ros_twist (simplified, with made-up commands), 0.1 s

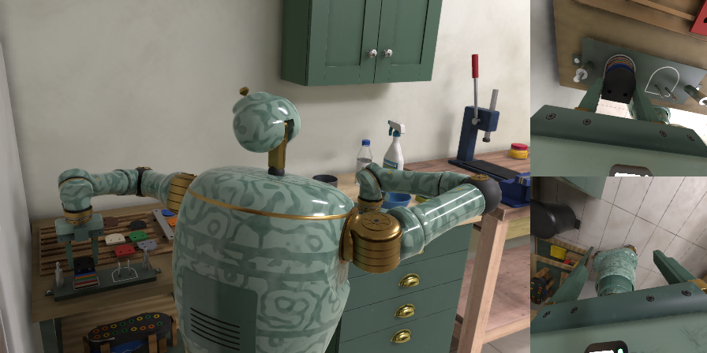R 432 -129 936, 0 0 -100, 0 -100 0, 110. L -57 481 940, -1 0 -100, 82 -58 -1, 49. Base. Camera -772 -454 1564, 83 46 -33, 49 -87 2

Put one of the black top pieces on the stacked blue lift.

right_twist: {linear: {x: 0.000, y: 0.000, z: 0.000}, angular: {x: 0.00, y: 0.00, z: 0.00}}
right_gripper: {position: 0.110}
left_twist: {linear: {x: 0.007, y: -0.002, z: -0.034}, angular: {x: 0.00, y: 0.00, z: 0.00}}
left_gripper: {position: 0.047}
cmd_vel: {linear: {x: 0.000, y: 0.000}, angular: {z: 0.00}}
